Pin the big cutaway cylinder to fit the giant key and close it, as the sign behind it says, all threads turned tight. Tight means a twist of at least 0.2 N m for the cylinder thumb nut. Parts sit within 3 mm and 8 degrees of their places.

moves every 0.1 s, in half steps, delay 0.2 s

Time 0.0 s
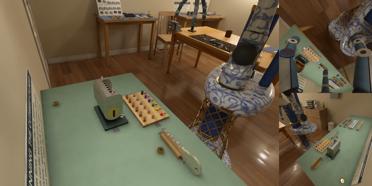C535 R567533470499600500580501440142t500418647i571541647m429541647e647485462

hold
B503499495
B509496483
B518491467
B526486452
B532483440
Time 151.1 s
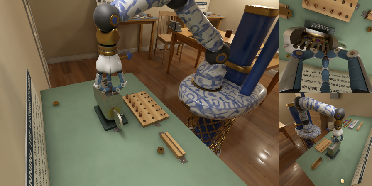C535 R478588375500600500524500403009t500488632i511506632m489506633e536510431

Rt500497500i503502500m497502500
Rt500497501i502501501
hold
hold
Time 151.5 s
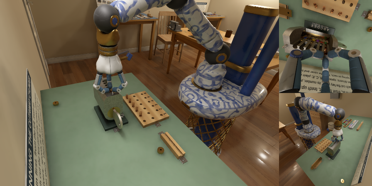C535 R478588375500600500524500403014t500485631i513508631m487508632e535510431

Rt500499500
R502496500
R504484503i501501500e503498507
R509474506
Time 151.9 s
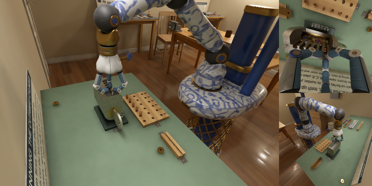C535 R478588375500600500524500403017t500483632i515508632m486508632e535510431

R524476515
R544490523
R569510534500504500500
R582530539500510500500
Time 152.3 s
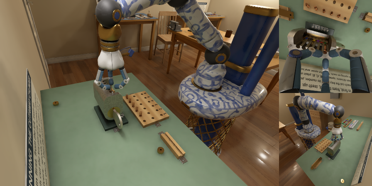C535 R480584377500600500524500403018t500483632i515509632m486508632e538507433

R582556530500520500500
R571578514500528498500
R562590504500534498500
R557590501500536500500e494502487
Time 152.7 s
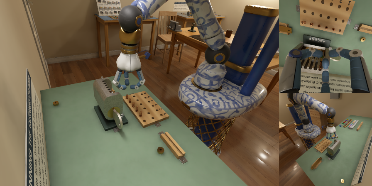C535 R496590384499600499517500401018t500483632i515509632m486508632e549498438

R547580501500530500500
R535572501500522498500
R516564499
R502556498500504500500
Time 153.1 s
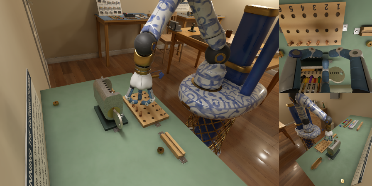C535 R507609384499600500493500400018t500483632i515509632m486508632e549498436

R498546498
R498530498
R500514500
hold
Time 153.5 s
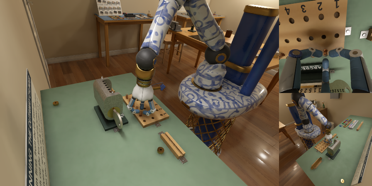C535 R509621384500600500487500401018t500483632i515509632m486508632e543502432

R500500500
hold
hold
hold
Rt500505500i496498500m504498500
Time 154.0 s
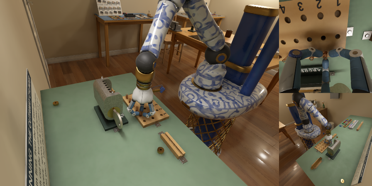C535 R509623384500600500488500401018t500483632i515509632m486508632e542503432

hold
Ri496498500m504498500
Rt500504500i496497500m504498500
Rt500504500i496497500m504497500
Rt500499500i499499499m501499499
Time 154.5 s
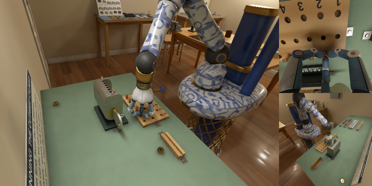C535 R509623384500600500488500401010t500488632i512507632m489507632e542503432

Rt500502498i495497496m505497496
Rt500505495i492495493m508495493
Rt500508494i490495492m510495492
Rt500507495m509495493
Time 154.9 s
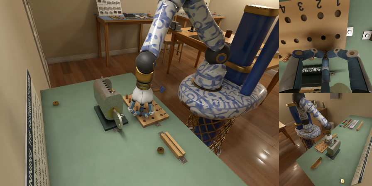C535 R509623384500600500488500401007t500488632i511506632m490505632e542503432

R500490500t500506496i491496494
R500474500
R494454501
R483436503
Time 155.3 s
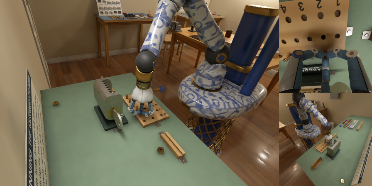C535 R509622384500600500488500401006t500489631i510505631m491505631e542503432

R471422504
R458412508
R449408508
R447406508e509496516
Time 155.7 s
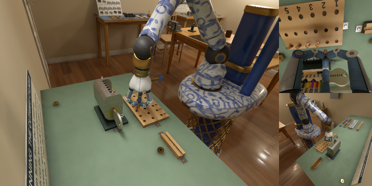C535 R505607384500600500488500401006t500489631i510505631m491505631e548498435

R448410504e502500511
R444412503e495504503
R438430494e477516491
R431456478e457534481
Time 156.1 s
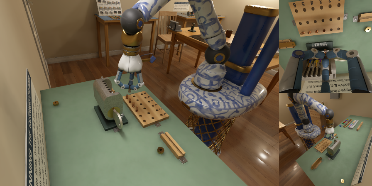C535 R494588386500600500488500401006t500489631i510505631m491505631e550497438

R430480470
R439498470
R458510477
R476520485
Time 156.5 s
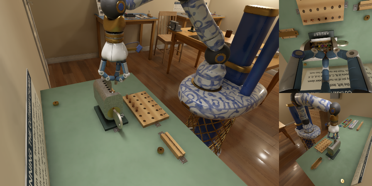C535 R480580382501600500488500401006t500489631i510505631m491505631e543503435

R491516494
R498508500
hold
hold
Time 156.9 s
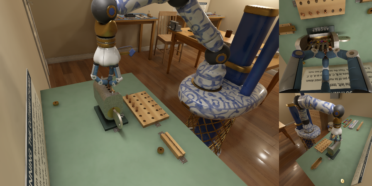C535 R476583379500600500488500401006t500489631i510505631m491505631e537508431

hold
R500502500
R502506500
R502508500
R500508500
R500510500
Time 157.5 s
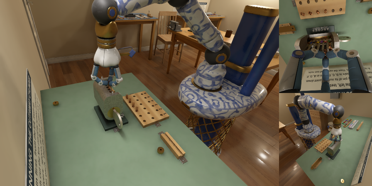C535 R476584379500600500488500401006t500489631i510505631m491505631e537508431

R500510500m508494493
R500510500
R500510500i491497495
R500508500t500503498i496498497m504497497
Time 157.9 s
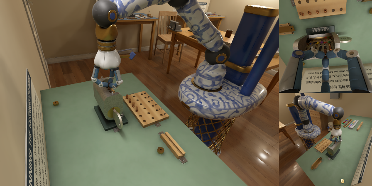C535 R476585379500600500488500401006t500489631i510505631m491505631e537508431

R500506500t500499500i500499500m501500500
Ri501500500m499501500
R500502500t500498500i501501500m498501500
R500502500t500498500i502501500
